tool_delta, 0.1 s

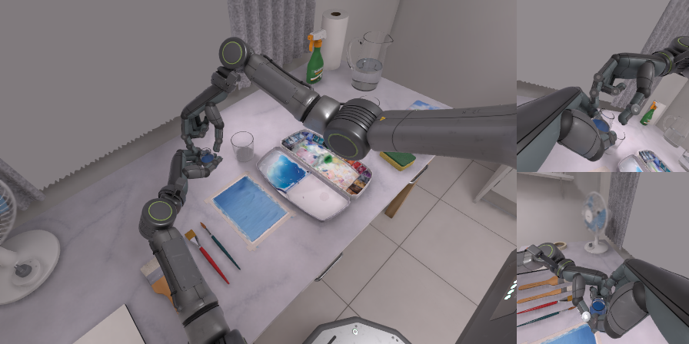R -175 518 510, 3 89 -46, -100 1 -5, 24, tips 18 26 148, 18 85 149, 7 52 88, -12 48 79, -26 46 71. L -163 572 518, 70 40 60, 57 20 -80, 1, tips 29 -40 145, 20 -62 145, 7 -55 72, -12 -51 66, -26 -50 60. Camera 728, -5 78 63, 100 6 0

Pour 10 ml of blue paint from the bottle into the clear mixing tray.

R500500507500500500501t500500500i500501500m500500501r500500501l500500501 L500500500500500500499t494470487i504522488m500501503r500500500l500500500
